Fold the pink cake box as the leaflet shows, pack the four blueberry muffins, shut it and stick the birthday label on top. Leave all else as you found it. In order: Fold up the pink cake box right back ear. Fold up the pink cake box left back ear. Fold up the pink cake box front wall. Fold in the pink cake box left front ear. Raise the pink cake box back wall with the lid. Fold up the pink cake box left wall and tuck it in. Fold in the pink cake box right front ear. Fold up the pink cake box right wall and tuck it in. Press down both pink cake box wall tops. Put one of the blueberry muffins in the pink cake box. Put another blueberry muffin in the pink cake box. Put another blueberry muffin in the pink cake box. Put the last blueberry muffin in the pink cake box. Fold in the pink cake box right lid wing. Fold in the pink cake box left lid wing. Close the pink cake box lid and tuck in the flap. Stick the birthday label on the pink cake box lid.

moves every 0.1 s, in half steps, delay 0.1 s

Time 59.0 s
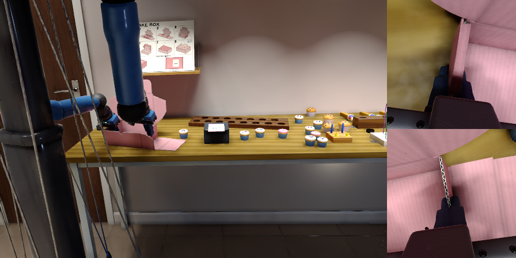C518 R442610580513593535593500464002e445552481 L393617599515590541594500465014e345553507

hold
hold
hold
hold
hold
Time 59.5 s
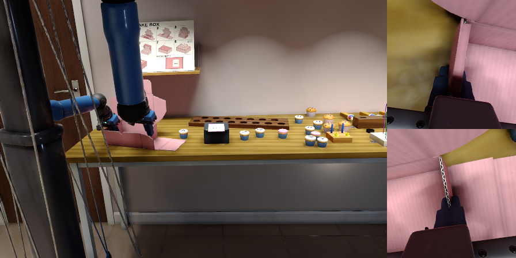C518 R442610580513593535593500464002e445552481 L393617599515590541594500465014e345553507

hold
hold
L497538497505502497510
L497540497505502497503
L497542497
hold
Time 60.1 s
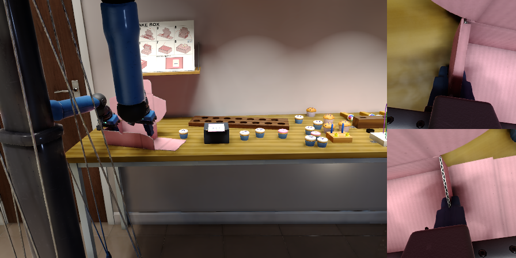C518 R442610580513593535593500464002e445552481 L393617599516590541593500465023e345553507

L494542498
hold
hold
hold
hold
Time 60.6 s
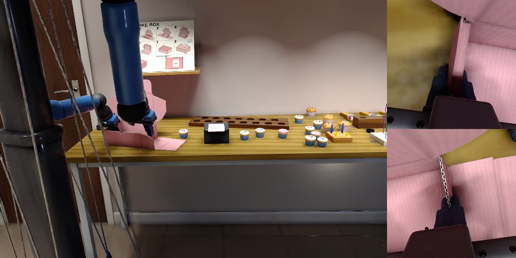C518 R442610580513593535593500465002e445552481 L393617599516590540593500464017e345553507

L496528502510500498509
L497514503
L499502504
L501492506
L501492506
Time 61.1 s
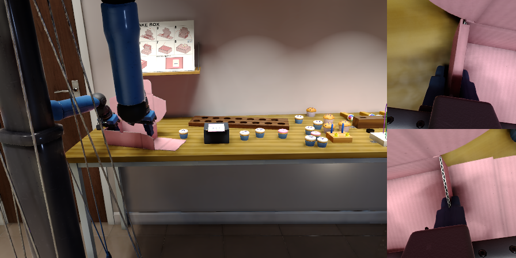C518 R442610580513593535593500464002e445553481 L393616599516589542593500464026e345553506

L500496503
hold
hold
hold
hold
R500504503500500500520 L500518500500500500474
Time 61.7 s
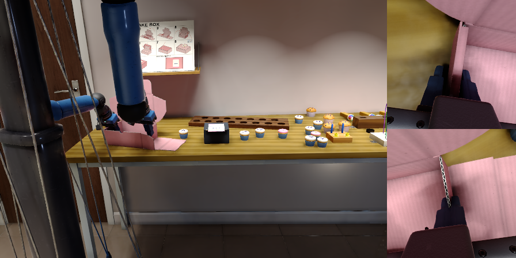C518 R442610580513593535593500464002e445552481 L393615599517588544593500464026e344553505

L498532499
R499502504 L497528497
R500494503 L497528497
R497458495 L497526500503500500500
R492424478499500502478
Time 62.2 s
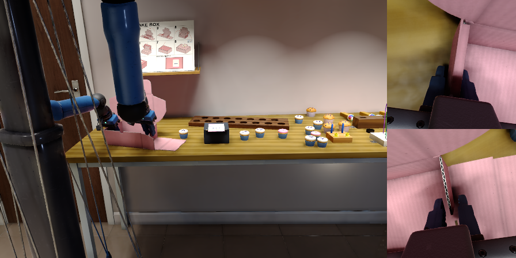C518 R441606579513593535593500464022e445552480 L393616599516589542593500464013e345553506

R491438445496500502500
R491476414495500503500
R491500399493500505500
R492510394493500505500
R492518397492500506500
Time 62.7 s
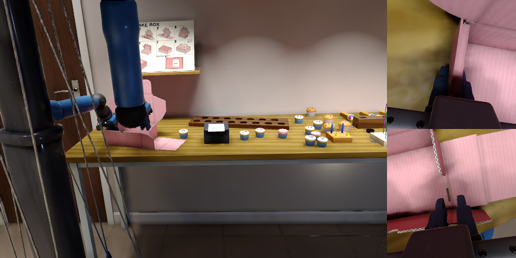C518 R439598559510594532593502464004e449553460 L393616599516589542593500464013e345553506

R492528407491500505500
R493548442488500505500
R498568480486500507500
R502576501485500506500
R508572509485500506500
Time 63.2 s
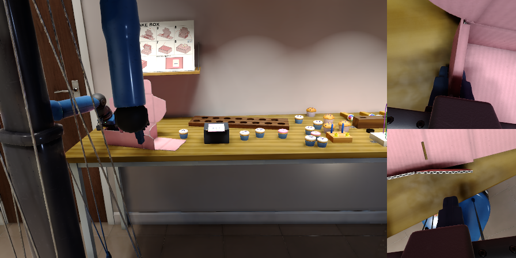C518 R437612542505598521593503464000e450551452 L393616599516589542593500464013e345553506

R529542519492500506500
R550510534499500504500
R550494552502500507500
R536492564502500507500
R512492573502500504500
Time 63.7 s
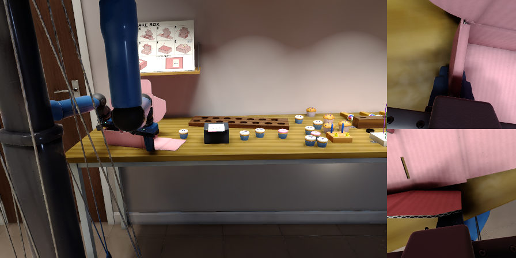C518 R446617550499598519593508464000e447553462 L393616599516589542593500465013e345553506

R488490573502500504500
R463490566500500503500
R446490552496500502500
R435490537492498504500
R430490528489498504500
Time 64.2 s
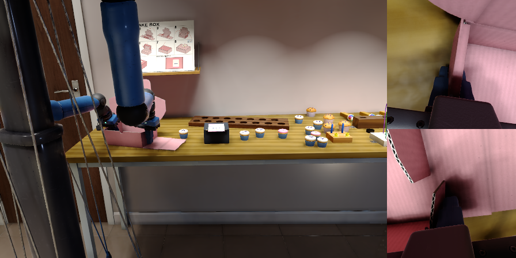C518 R437614567495599517593510464000e446553478 L393616599516589542594500465013e345553506

R426492514
R438494500
R501490493
R570484491503500500500
R604482488504502498500
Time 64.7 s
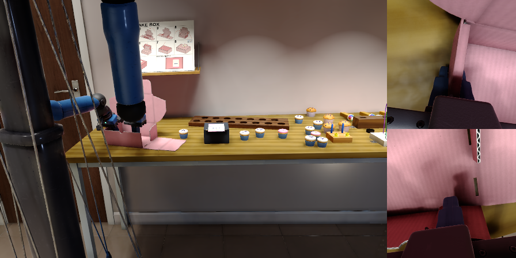C518 R430611567495599514593510464000e446553479 L393616599516589542594500465013e345553506

R608484489504502495500
R609490494498500496500
R608496499490500497500
R609498500485500496500
R609498500484498494500
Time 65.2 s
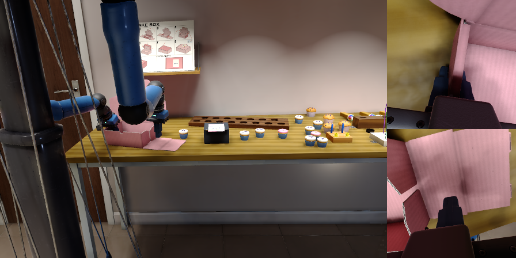C518 R459608564497599512593507463000e449552480 L393616599516589542594500465013e345553506

R609500500484498494500
R602506502485500496500
R571532502490500497500
R534554503494500498500
R512540502
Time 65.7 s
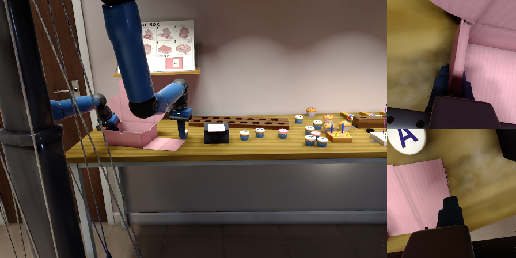C518 R483613563499600500593501464000e454551489 L393616599516589542594500465013e345553506

R503514503
hold
hold
hold
hold
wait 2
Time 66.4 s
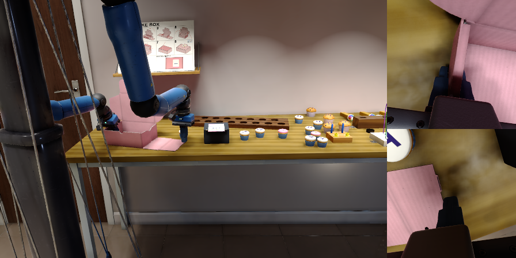C518 R484615563500600500593500464000e454551490 L393616599516589542594500465013e345553506

R501518508500498500500
R501532511500496500500
R499528510
R499514507
R492506506
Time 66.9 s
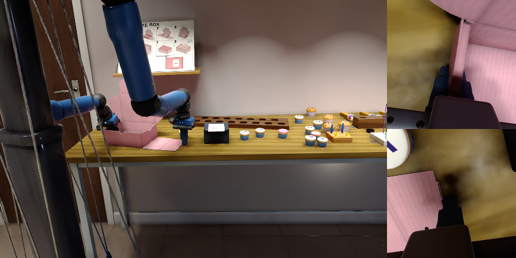C518 R484620565500600500594500465000e455550491 L393616599516589542594500465013e345553506

R488504508
R485502508
R482502509500498503500
R482492509503498513500
R481480510506498524500
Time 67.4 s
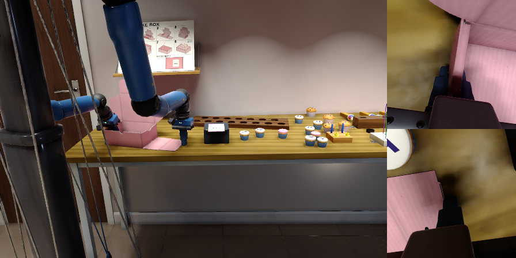C518 R482619565498600500594502465000e455550491 L393616599515589542594501465013e345553506

R484474510511500530500
R484478510513500534500
R481480510512498536500
R478480511510498535500
R474476512508500525500
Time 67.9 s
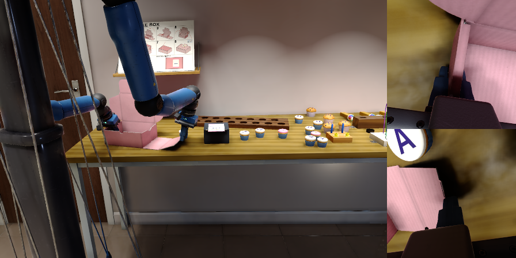C518 R480612566469594511589533468000e458550491 L393616599515589542594501465013e345553506

R470474514506500515500
R463478516
R459484518500500503525
R456488521500500503500
R459488518500500503540
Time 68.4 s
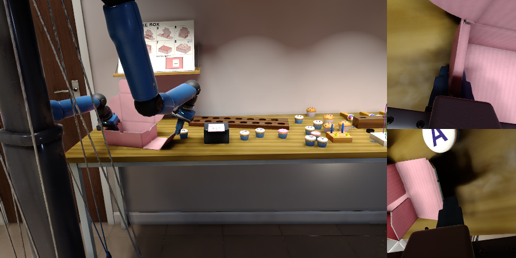C518 R471605569465593512587537468000e457550491 L393616599515589542594500465013e345553506

R476476514504502498540
R487470510508504494540
R480462515511506493540
R466458519512506492540
R457462524513506490527
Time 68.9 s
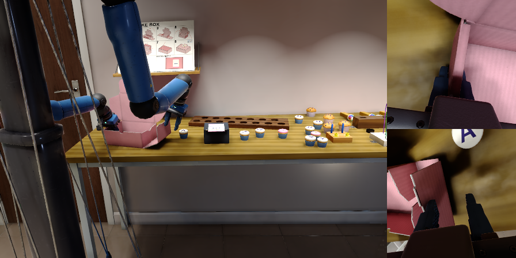C518 R465595572472594522588534468065e453551486 L393616599515589542594500465013e345553506

R451470524513506490500
R447480526513506490500
R447490526513506490500
R444498526513504490500
R443504525512504492500
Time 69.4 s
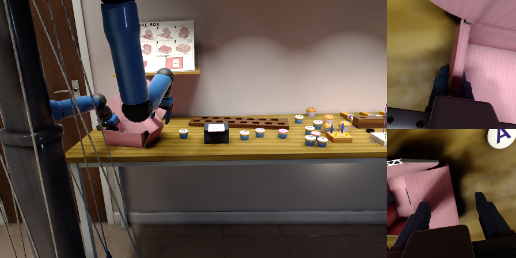C518 R450591578483592535590529467070e449552481 L393616599515589542594500465013e345553506

R444512526511504493500
R448516525509504492500
R469512516
hold
hold
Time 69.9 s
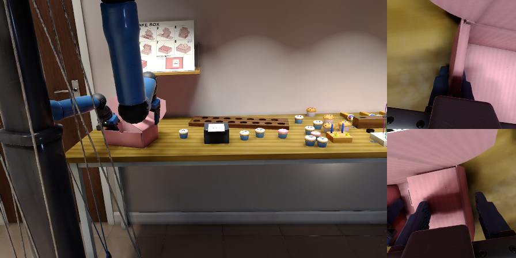C518 R441593581488591541590527466070e447553479 L393616599515589542594500465013e345553506

hold
R485514508503500497503
R473526514505502494500
R475530511505502494500
R482528509502500494500
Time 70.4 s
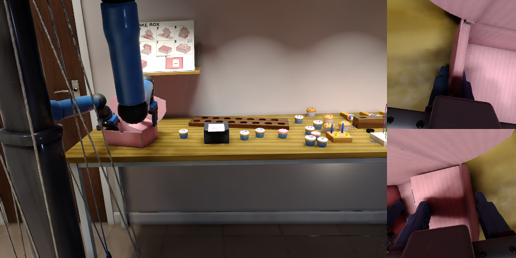C518 R437597583492589544591525466073e446553478 L393616599515589542594500465013e345553506

R489532507502500494500
R494532508502502494500
R496532505504502493500
R496532505505502491492
R499532504502500488500
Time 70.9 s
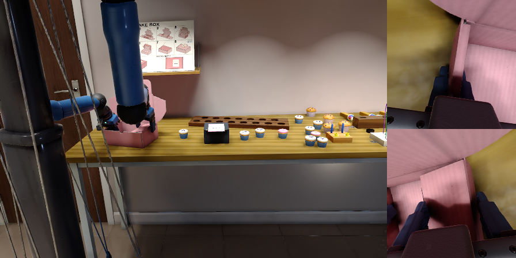C518 R435606583499588547592520466073e446553477 L393616599515589542594500465013e345553506

R500530503500500484484
R503526503500500482500
R496526505497500485490
R499524504496500486489
R496522505496500489490
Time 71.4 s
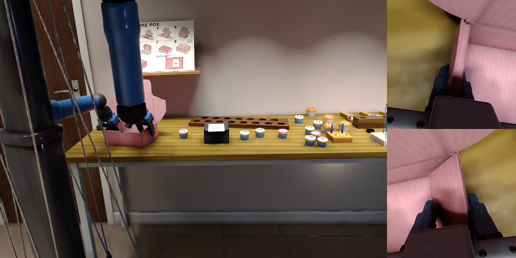C518 R438610582513588546594504466049e445553478 L393616599515589542594501465013e345553506

R499522504497500495490
R496520505497500497492
R499518504
R502518504
hold
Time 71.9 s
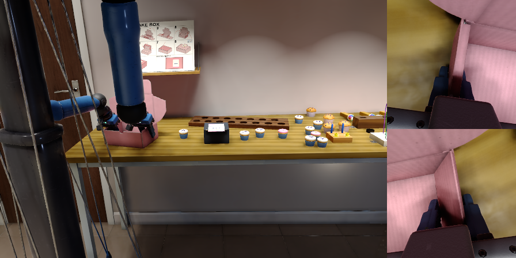C518 R439613582516588544594500466036e445553478 L393616599515589542594501465013e345553506

R500514503
hold
hold
hold
hold
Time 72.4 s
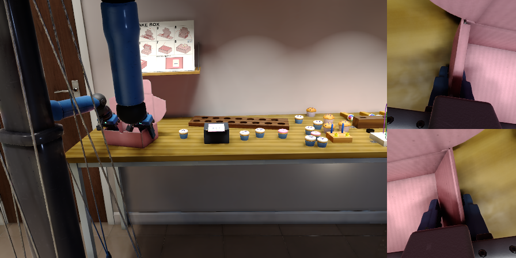C518 R439613582516588544594500466036e445553478 L393616599515589542594500465013e345553506

hold
hold
R499506504498500499490
R502502504498500499490
R503498503498500496490
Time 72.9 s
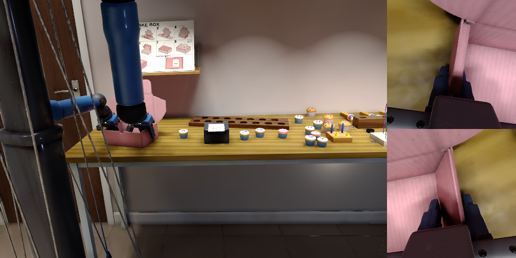C518 R440613582516588544594500466032e445553478 L393616599515589542594501465013e345553506

R506496502497500495490
R509498502497502495490
R511500499498502496490
R514502499498500499490
R513502500498500499490
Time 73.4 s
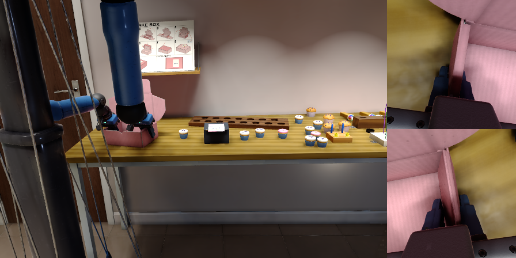C518 R441613581516588544594500466023e445553477 L393616599516589542594499465013e345553506

R512502502498502496490
hold
R509502502
hold
hold
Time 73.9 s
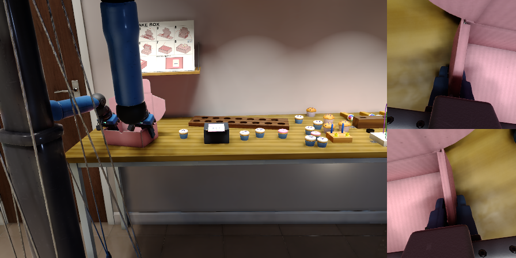C518 R441613581516588544594500466017e445553477 L393616599516589542594500465013e345553506

R506502502498500496495
hold
hold
hold
hold
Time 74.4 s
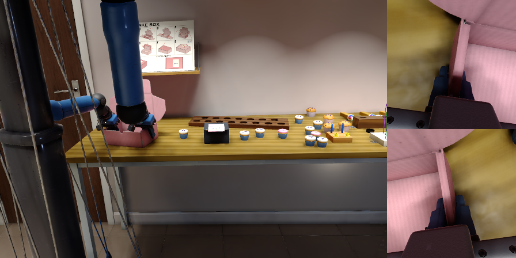C518 R442613581517588544594499466015e445553477 L393616599516589542594500465013e345553506

hold
hold
hold
hold
hold
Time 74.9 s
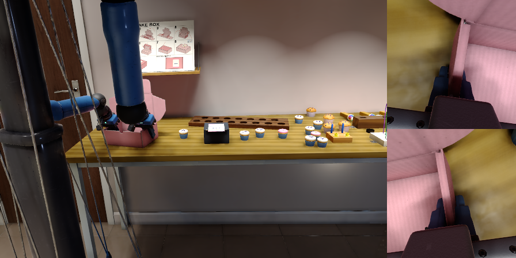C518 R442613581517588544594499466015e445553477 L393616599516589542594500465013e345553506

hold
hold
hold
R502502504500500500495
R502502504500500503500
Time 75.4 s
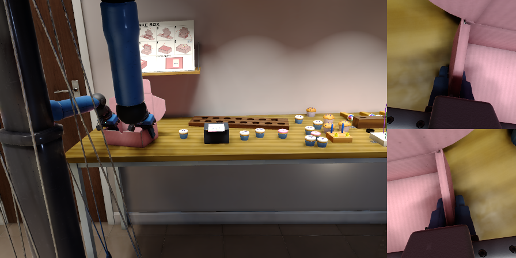C518 R442613581517588544594499466014e445553477 L393616599516589542594500465013e345553506

hold
hold
hold
hold
R501500506
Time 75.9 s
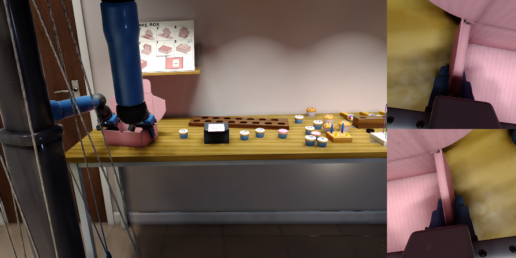C518 R442613581516588544594500466013e446553477 L393616599516589542594500465013e345553506

hold
hold
hold
hold
R501504506500500500490
